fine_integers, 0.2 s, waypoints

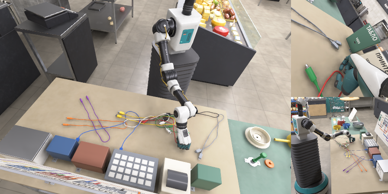R 674 -256 -3, 3 -19 -98, 99 14 0, 4, tips 17 33 106, 18 61 107, 7 43 74, -10 41 66, -21 39 60. Base. Camera 977 -652 910, -60 26 -75, 32 95 7
67436,-25551,-349,19661,22543,-1838,441,1738,3267,10624,1813,6106,10713,650,4311,7388,-953,4063,6589,-2132,3881,5962,0,0,0

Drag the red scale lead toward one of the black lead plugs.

67367,-25552,-539,19664,22566,-1890,0,1738,3768,10623,1811,5712,10811,647,4323,7411,-955,4068,6602,-2081,3943,5916,12,3,-5
